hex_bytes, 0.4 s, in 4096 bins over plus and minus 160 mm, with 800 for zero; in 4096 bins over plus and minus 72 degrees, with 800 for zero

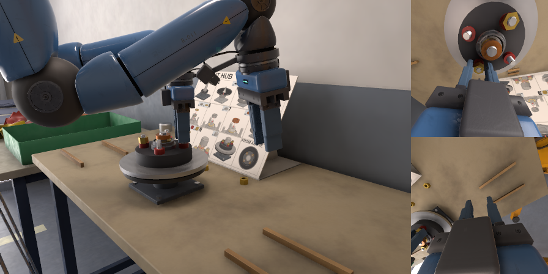R 104 155 538, 15 99 4, 27 0 -96, 34. L -61 203 760, 1 100 -1, -25 1 97, 31. Base. Camera 341, -1 26 96, 100 2 0

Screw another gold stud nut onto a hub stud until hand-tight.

800800800800800800A417F4808804800800800ABB7F07F97FE
